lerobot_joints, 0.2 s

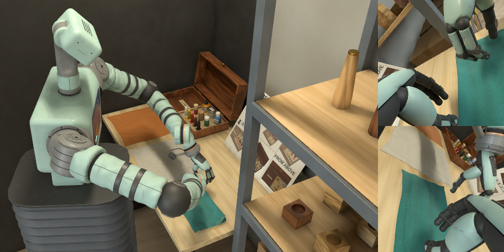R joints 76 42 -103 100 72 -22 15, 405 -36 63, -1 0 -100, 25 97 -1, 26, tips 13 20 104, 17 59 105, 4 58 105. L joints 42 41 -62 105 47 -65 58, 445 76 65, 0 0 -100, -83 56 0, 26, tips 13 -20 104, 18 -58 106, 4 -59 105. Torso joints 298. Base. Camera 313 -1149 1218, 5 81 -59, 100 -6 0
{"right_j1.pos": 76.0, "right_j2.pos": 42.3, "right_j3.pos": -103.4, "right_j4.pos": 99.8, "right_j5.pos": 72.2, "right_j6.pos": -22.5, "right_j7.pos": 15.0, "right_grip.pos": 32, "right_thumb_x.pos": 12.9, "right_thumb_y.pos": 19.8, "right_thumb_z.pos": 104.3, "right_index_x.pos": 17.3, "right_index_y.pos": 58.6, "right_index_z.pos": 105.0, "right_middle_x.pos": 3.6, "right_middle_y.pos": 58.3, "right_middle_z.pos": 105.2, "left_j1.pos": 42.0, "left_j2.pos": 40.7, "left_j3.pos": -61.7, "left_j4.pos": 105.3, "left_j5.pos": 46.8, "left_j6.pos": -65.4, "left_j7.pos": 58.1, "left_grip.pos": 33, "left_thumb_x.pos": 12.6, "left_thumb_y.pos": -19.6, "left_thumb_z.pos": 104.4, "left_index_x.pos": 17.7, "left_index_y.pos": -58.4, "left_index_z.pos": 105.7, "left_middle_x.pos": 3.6, "left_middle_y.pos": -58.9, "left_middle_z.pos": 105.3, "t1.pos": 298.1, "forward.pos": 0.0, "left.pos": 0.0, "turn_left.pos": 0.0}

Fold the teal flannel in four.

{"right_j1.pos": 81.2, "right_j2.pos": 39.2, "right_j3.pos": -109.9, "right_j4.pos": 97.0, "right_j5.pos": 92.0, "right_j6.pos": -16.4, "right_j7.pos": -8.9, "right_grip.pos": 32, "right_thumb_x.pos": 12.9, "right_thumb_y.pos": 19.9, "right_thumb_z.pos": 104.3, "right_index_x.pos": 17.3, "right_index_y.pos": 58.6, "right_index_z.pos": 105.0, "right_middle_x.pos": 3.5, "right_middle_y.pos": 58.3, "right_middle_z.pos": 105.3, "left_j1.pos": 44.7, "left_j2.pos": 40.7, "left_j3.pos": -64.0, "left_j4.pos": 102.4, "left_j5.pos": 50.9, "left_j6.pos": -59.7, "left_j7.pos": 48.9, "left_grip.pos": 33, "left_thumb_x.pos": 13.1, "left_thumb_y.pos": -19.7, "left_thumb_z.pos": 104.9, "left_index_x.pos": 17.7, "left_index_y.pos": -58.5, "left_index_z.pos": 105.7, "left_middle_x.pos": 3.6, "left_middle_y.pos": -59.0, "left_middle_z.pos": 105.3, "t1.pos": 298.0, "forward.pos": 0.0, "left.pos": 0.0, "turn_left.pos": 0.0}
